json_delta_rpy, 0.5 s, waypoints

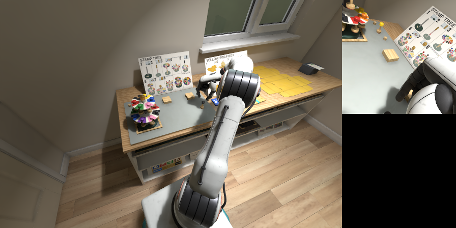R 557 -399 116, -5 10 -99, 86 52 0, 22, tips 21 36 177, 21 97 178, 9 61 105, -14 57 94, -30 55 84. Camera 14 118 688, 62 -31 -72, -44 -90 0

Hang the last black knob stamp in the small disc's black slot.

{"arm": {"position": {"x": -1.0, "y": -12.3, "z": -4.4}, "rotation": {"roll": -0.6, "pitch": -0.1, "yaw": -0.1}, "thumb": {"thumb_x": 0.1, "thumb_y": 0.1, "thumb_z": 0.0}, "index": {"index_x": -0.2, "index_y": -0.7, "index_z": -0.1}, "middle": {"middle_x": -0.1, "middle_y": -0.1, "middle_z": 0.1}, "ring": {"ring_x": -0.1, "ring_y": 0.5, "ring_z": -0.5}, "little": {"little_x": -0.4, "little_y": 0.7, "little_z": -0.5}}}
